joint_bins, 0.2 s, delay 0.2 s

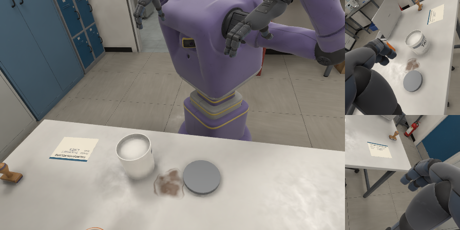R joints 145 1 -83 98 -84 96 -82, 407 73 313, 0 0 -100, 100 0 0, 83, tips 17 -11 104, 26 92 107, 7 92 107. L joints -55 78 126 120 104 -107 21, 317 476 313, 0 0 -100, -100 0 0, 83, tips 16 31 91, 26 -112 92, 7 -112 92. Torso joints 208. Camera 756 837 568, -34 -67 -66, -85 52 -9

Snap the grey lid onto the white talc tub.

130 128 129 126 129 129 127 255 128 128 128 128 128 128 128 128 128 145 128 91 125 113 144 121 255 128 125 130 128 131 129 128 129 129 125
